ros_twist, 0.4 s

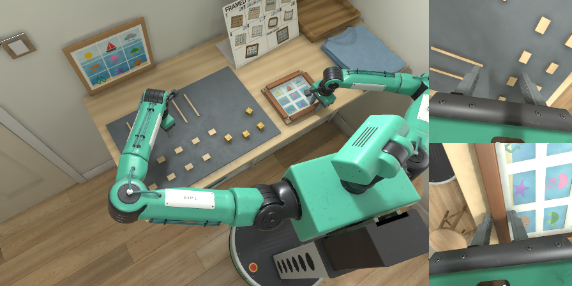R 489 -217 32, 0 0 -100, 98 22 0, 32. L 511 482 129, 0 -1 -100, -89 -45 1, 70. Base. Camera -68 481 1188, 39 -15 -91, -29 -96 3

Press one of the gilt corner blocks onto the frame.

right_twist: {linear: {x: -0.005, y: 0.049, z: 0.097}, angular: {x: 0.01, y: -0.01, z: 0.06}}
right_gripper: {position: 0.032}
left_twist: {linear: {x: 0.000, y: -0.001, z: 0.001}, angular: {x: 0.00, y: 0.00, z: 0.00}}
left_gripper: {position: 0.070}
cmd_vel: {linear: {x: 0.000, y: 0.000}, angular: {z: 0.000}}
